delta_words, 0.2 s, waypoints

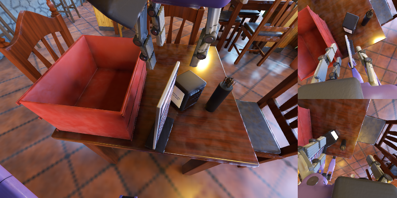R 316 100 406, 0 100 0, 99 0 -14, 128. L 46 118 194, 15 92 36, 92 0 -39, 60. Camera 1235, 0 80 61, 100 0 0

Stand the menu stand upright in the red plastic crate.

R right 0 L right 2 down 4 away 2 close 15
